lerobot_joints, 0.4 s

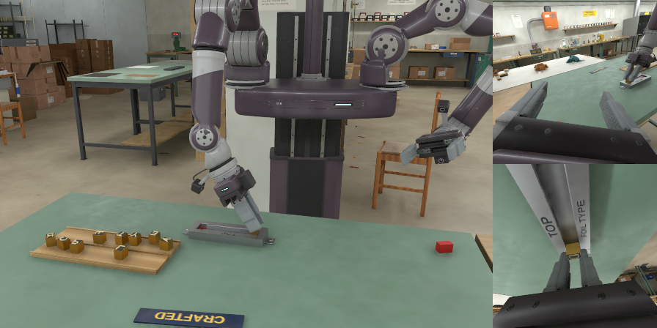R joints 12 29 71 67 68 33 -157, 396 -141 894, 9 50 -86, -99 16 -1, 21. L joints 72 57 38 113 -103 -79 134, 304 246 1033, 82 -56 -7, -55 -77 -31, 94. Torso joints 842. Base. Camera 1263 -89 1312, -95 -8 -31, -8 100 0
{"right_j1.pos": 11.7, "right_j2.pos": 28.9, "right_j3.pos": 71.0, "right_j4.pos": 67.1, "right_j5.pos": 68.3, "right_j6.pos": 33.4, "right_j7.pos": -157.2, "right_grip.pos": 22, "left_j1.pos": 71.9, "left_j2.pos": 56.8, "left_j3.pos": 37.9, "left_j4.pos": 113.5, "left_j5.pos": -102.6, "left_j6.pos": -78.8, "left_j7.pos": 134.2, "left_grip.pos": 100, "t1.pos": 841.8, "forward.pos": 0.0, "left.pos": 0.0, "turn_left.pos": 0.0}

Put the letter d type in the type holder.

{"right_j1.pos": 11.2, "right_j2.pos": 29.9, "right_j3.pos": 71.2, "right_j4.pos": 66.1, "right_j5.pos": 68.9, "right_j6.pos": 33.2, "right_j7.pos": -157.3, "right_grip.pos": 0, "left_j1.pos": 71.9, "left_j2.pos": 56.9, "left_j3.pos": 37.9, "left_j4.pos": 113.5, "left_j5.pos": -102.6, "left_j6.pos": -78.8, "left_j7.pos": 134.2, "left_grip.pos": 100, "t1.pos": 841.8, "forward.pos": 0.0, "left.pos": 0.0, "turn_left.pos": 0.0}
